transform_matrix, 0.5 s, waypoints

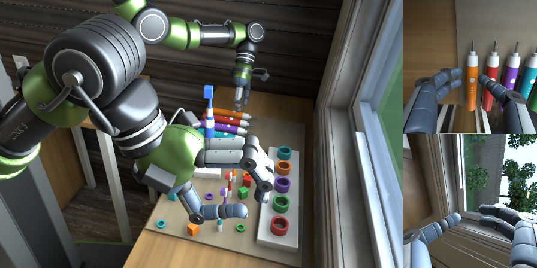R 502 -298 341, 89 -15 -42, 43 -3 90, 29, tips 0 -24 129, 12 23 131, -12 23 131. L 538 389 64, 1 -2 -100, -29 -96 1, 29, tips 0 24 145, 12 -22 146, -12 -22 146. Base. Camera 446 -545 623, -4 80 -60, 100 5 1
right matrix: 0.151 0.426 0.892 0.502 0.988 -0.030 -0.153 -0.298 -0.039 0.904 -0.425 0.341; gripper: 0.029; thumb: 0.000 -0.024 0.129; index: 0.012 0.023 0.131; middle: -0.012 0.023 0.131
left matrix: 0.958 -0.286 0.013 0.538 -0.285 -0.958 -0.016 0.389 0.017 0.012 -1.000 0.064; gripper: 0.029; thumb: 0.000 0.024 0.145; index: 0.012 -0.022 0.146; middle: -0.012 -0.022 0.146
base: 0.000 0.000 0.000

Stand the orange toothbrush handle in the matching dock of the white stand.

right matrix: 0.151 0.425 0.892 0.501 0.988 -0.030 -0.153 -0.298 -0.038 0.904 -0.425 0.341; gripper: 0.030; thumb: 0.000 -0.024 0.130
left matrix: 0.974 -0.222 -0.037 0.537 -0.225 -0.971 -0.084 0.385 -0.017 0.090 -0.996 0.028; index: 0.012 -0.023 0.147; middle: -0.012 -0.023 0.147
